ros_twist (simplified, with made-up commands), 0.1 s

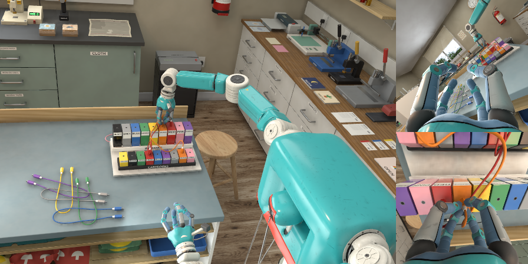R 357 -733 140, 8 4 -100, 71 -70 3, 2, tips 0 -8 122, 14 0 124, 0 8 122, -4 0 120. L 417 -154 183, 7 -96 26, -100 -7 -1, 31, tips 0 22 123, 22 0 123, 0 -22 123, -21 0 123. Base. Camera 672 727 1123, -26 -78 -56, -96 23 12

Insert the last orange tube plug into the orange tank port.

right_twist: {linear: {x: 0.002, y: -0.001, z: -0.008}, angular: {x: 0.00, y: 0.00, z: 0.00}}
right_gripper: {position: 0.000}
right_thumb: {thumb_x: 0.000, thumb_y: -0.057, thumb_z: 0.049}
right_index: {index_x: 0.049, index_y: 0.000, index_z: 0.089}
right_middle: {middle_x: 0.000, middle_y: 0.058, middle_z: 0.099}
right_ring: {ring_x: -0.058, ring_y: 0.000, ring_z: 0.088}
left_twist: {linear: {x: 0.000, y: 0.000, z: 0.000}, angular: {x: 0.00, y: 0.00, z: 0.00}}
left_gripper: {position: 0.031}
left_thumb: {thumb_x: 0.000, thumb_y: 0.000, thumb_z: 0.000}
left_index: {index_x: 0.000, index_y: 0.000, index_z: 0.000}
left_middle: {middle_x: 0.000, middle_y: 0.000, middle_z: 0.000}
left_ring: {ring_x: 0.000, ring_y: 0.000, ring_z: 0.000}
cmd_vel: {linear: {x: 0.000, y: 0.000}, angular: {z: 0.00}}
